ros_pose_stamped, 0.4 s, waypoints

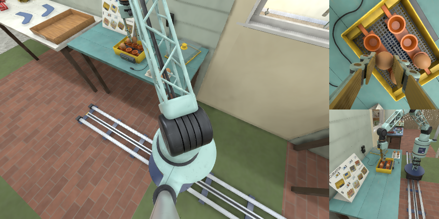R 763 -628 127, -2 1 -100, 70 71 -1, 42. Base. Camera 14 152 736, 24 -43 -87, -87 -50 0
pose: {position: {x: 0.7633, y: -0.6281, z: 0.1268}, orientation: {x: -0.379, y: -0.925, z: -0.001, w: 0.013}}
gripper: {position: 0.0420}
base: {forward: 0.0000, left: 0.0000, turn_left: 0.000}

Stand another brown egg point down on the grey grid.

pose: {position: {x: 0.7753, y: -0.6328, z: 0.1208}, orientation: {x: -0.379, y: -0.926, z: 0.001, w: 0.000}}
gripper: {position: 0.0401}
base: {forward: -0.0006, left: -0.0001, turn_left: 0.000}
